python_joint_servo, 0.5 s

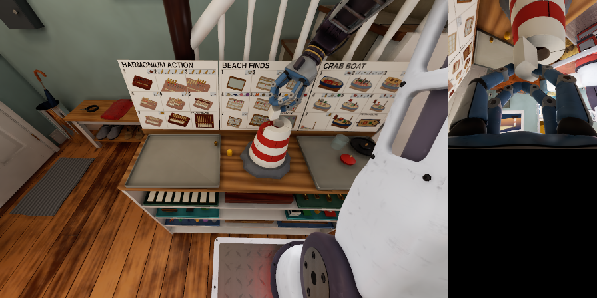R joints 12 26 96 27 88 123, 749 20 265, -34 54 -77, -81 -59 -5, 21, tips 19 -17 145, 18 21 146, -18 3 145, -18 -6 146. Torso joints 404. Base. Camera 292 191 552, 66 1 -76, 2 -100 0
arm.servo_j([0.206, 0.460, 1.675, 0.475, 1.538, 2.144])
arm.gripper.move(0.021)
arm.move_thumb(0.019, -0.017, 0.145)
arm.move_index(0.018, 0.021, 0.146)
arm.move_middle(-0.018, 0.003, 0.145)
arm.move_ring(-0.018, -0.006, 0.146)
torso.move(0.404)
base.move(0.000, 0.000, 0.000)

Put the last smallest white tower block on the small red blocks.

arm.servo_j([0.131, 0.496, 1.710, 0.459, 1.495, 2.094])
arm.gripper.move(0.007)
arm.move_thumb(0.019, 0.011, 0.131)
arm.move_index(0.018, -0.020, 0.122)
arm.move_middle(-0.018, -0.035, 0.115)
arm.move_ring(-0.018, 0.033, 0.116)
